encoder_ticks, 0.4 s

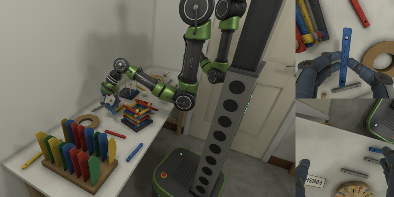R joints 30 -13 131 -16 -82 -157, 355 -416 909, 0 1 -100, -55 84 1, 126, tips 0 -75 145, 12 75 147, -12 74 147. L joints 19 -8 122 -29 -85 -136, 404 388 880, 0 1 -100, 38 92 1, 8, tips 0 12 144, 12 -13 146, -12 -13 146. Torso joints 635. Base. Camera -204 877 1381, 52 -70 -50, -78 -62 5
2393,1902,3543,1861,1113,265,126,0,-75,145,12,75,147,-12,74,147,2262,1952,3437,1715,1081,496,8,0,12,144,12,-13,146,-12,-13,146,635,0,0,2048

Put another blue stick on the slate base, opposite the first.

2468,1915,3518,1897,1144,212,126,0,-75,145,12,74,147,-12,73,147,2066,2025,3410,1765,1076,406,0,0,-6,135,12,4,139,-12,3,140,635,0,0,2048
